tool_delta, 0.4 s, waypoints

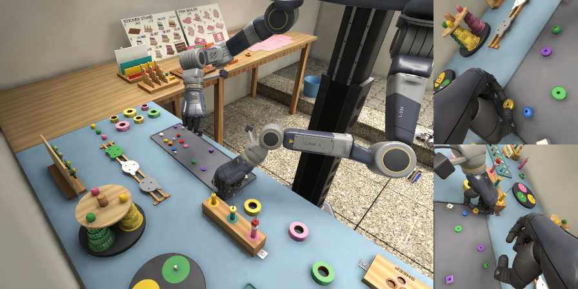R -55 500 705, 0 100 -3, 6 -3 -100, 12, tips 17 28 106, 17 67 108, 7 43 74, -10 40 66, -22 39 59. L 38 631 570, -3 100 0, 97 3 24, 5, tips 18 -32 106, 18 -60 108, 7 -44 70, -10 -40 63, -21 -39 57. Base. Camera 1444, 0 62 79, 100 0 0

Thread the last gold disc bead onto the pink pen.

R500500500500500500501i500500500m500500499l500500500 L463508436500500500496t500498499i501504499m500499496r500499497l500499498 B500500500
